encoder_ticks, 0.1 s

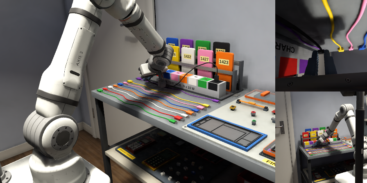R joints -3 25 111 76 48 56, 615 189 812, 30 74 -60, -93 36 -3, 11. Torso joints 266. Base. Camera -181 -621 1152, 63 70 -34, 72 -69 -7
2016,2328,3309,2915,2597,2685,11,266,0,0,2048

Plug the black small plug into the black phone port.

2035,2292,3282,2793,2620,2712,0,266,0,0,2048
